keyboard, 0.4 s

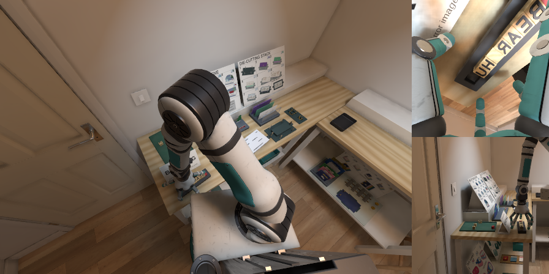R -104 839 256, 0 100 0, 33 0 -95, 126, tips 0 -71 147, 113 -37 129, 42 57 147, -42 57 147, -113 -36 129. Base. Camera 1703, 0 82 57, 100 0 0

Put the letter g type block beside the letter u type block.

> r44 w6 e7
